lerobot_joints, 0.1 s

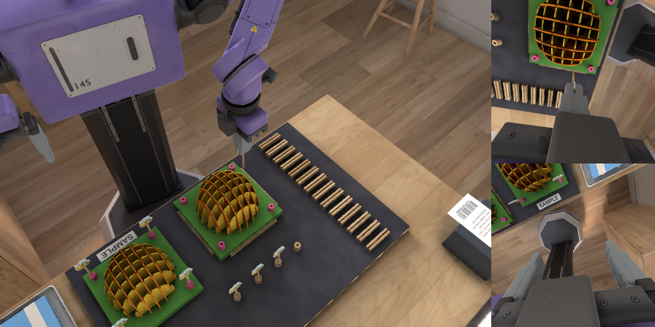R joints 153 59 61 127 91 116 -157, 339 -199 302, 0 0 -100, 0 -100 0, 94. L joints 160 36 28 128 -30 -69 -7, 388 190 176, 1 0 -100, -97 -24 -1, 1. Torso joints 763. Base. Camera 847 -24 847, -51 24 -82, 44 90 -1
{"right_j1.pos": 153.4, "right_j2.pos": 58.6, "right_j3.pos": 60.5, "right_j4.pos": 126.9, "right_j5.pos": 91.4, "right_j6.pos": 115.7, "right_j7.pos": -157.1, "right_grip.pos": 100, "left_j1.pos": 159.9, "left_j2.pos": 35.5, "left_j3.pos": 28.0, "left_j4.pos": 128.3, "left_j5.pos": -30.0, "left_j6.pos": -69.5, "left_j7.pos": -6.7, "left_grip.pos": 1, "t1.pos": 762.6, "forward.pos": 0.0, "left.pos": 0.0, "turn_left.pos": 0.0}

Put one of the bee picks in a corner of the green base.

{"right_j1.pos": 153.3, "right_j2.pos": 58.5, "right_j3.pos": 60.5, "right_j4.pos": 126.8, "right_j5.pos": 91.4, "right_j6.pos": 115.6, "right_j7.pos": -157.0, "right_grip.pos": 100, "left_j1.pos": 161.8, "left_j2.pos": 35.8, "left_j3.pos": 27.1, "left_j4.pos": 136.6, "left_j5.pos": -34.1, "left_j6.pos": -63.8, "left_j7.pos": -2.8, "left_grip.pos": 0, "t1.pos": 762.7, "forward.pos": -0.1, "left.pos": 0.0, "turn_left.pos": 0.0}
